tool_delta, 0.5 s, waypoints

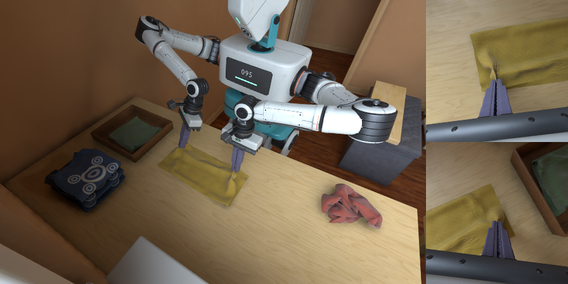R -127 643 626, -29 95 -11, -37 0 93, 2. L 85 640 502, -5 100 -7, -82 0 57, 2. Base. Camera 690, 0 71 70, 100 0 0

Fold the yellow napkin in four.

R491504510500500500499 L490498516500497500498 B500500500
